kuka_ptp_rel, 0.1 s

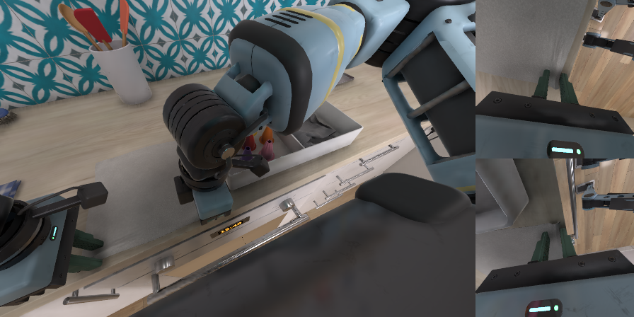R joints 144 23 -101 128 -77 67 12, 342 -21 914, 0 16 -99, -100 0 0, 22. L joints 126 50 -84 139 99 -95 -1, 344 185 913, 0 0 -100, -100 1 0, 22. Torso joints 340. Base. Head -24 52. Camera 203 -31 1234, 57 -25 -78, -41 -91 0

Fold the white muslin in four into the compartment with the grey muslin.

R: PTP_REL {A1 0.00, A2 -0.05, A3 0.15, A4 -0.30, A5 0.43, A6 0.20, A7 -0.31}
R: GRIP(12.6)
L: PTP_REL {A1 0.03, A2 0.13, A3 0.18, A4 -0.06, A5 0.22, A6 0.05, A7 -0.35}
L: GRIP(12.3)
